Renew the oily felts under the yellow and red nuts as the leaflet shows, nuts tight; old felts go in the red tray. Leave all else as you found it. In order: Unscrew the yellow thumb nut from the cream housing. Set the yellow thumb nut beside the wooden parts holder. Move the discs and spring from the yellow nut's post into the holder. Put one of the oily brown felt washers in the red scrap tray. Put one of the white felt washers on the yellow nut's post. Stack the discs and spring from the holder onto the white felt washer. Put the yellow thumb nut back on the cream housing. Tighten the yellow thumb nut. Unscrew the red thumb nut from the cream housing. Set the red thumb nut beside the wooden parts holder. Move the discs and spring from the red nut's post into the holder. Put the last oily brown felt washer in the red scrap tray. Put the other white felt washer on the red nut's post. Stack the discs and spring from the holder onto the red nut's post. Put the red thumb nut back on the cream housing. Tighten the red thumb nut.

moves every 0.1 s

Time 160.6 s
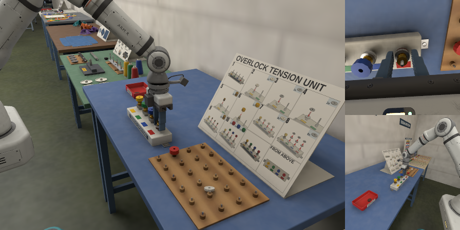C526 R488615454500600500544500410029e416498448

hold
hold
R500500500500500500496
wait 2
R500497500
R500493500
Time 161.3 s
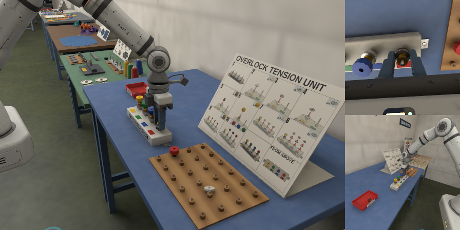C526 R488614454500600500544500410028e415498448

R500488500
R499484500
R500479500
R502477498
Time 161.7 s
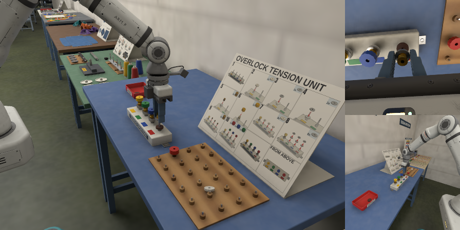C526 R488606454500600500544500410028e412495448

R510482490
R521488480
R529497473
R533505469
